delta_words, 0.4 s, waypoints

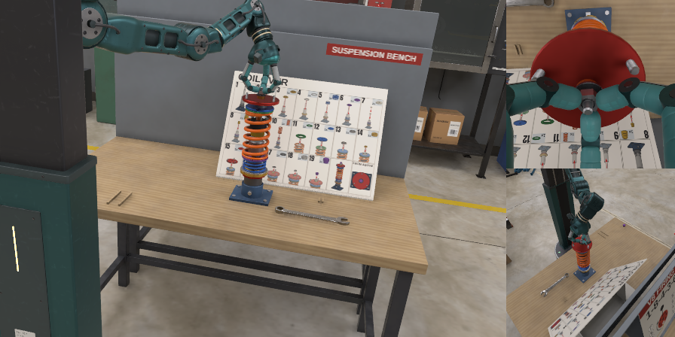R 53 338 1468, 0 100 1, -72 -1 69, 14, tips 0 -18 136, 13 7 136, -12 7 136. Base. Camera 692, 3 37 93, 100 -9 0

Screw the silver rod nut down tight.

R near 1 cw 4 close 14t500512492i483491486m517490485 B500500500
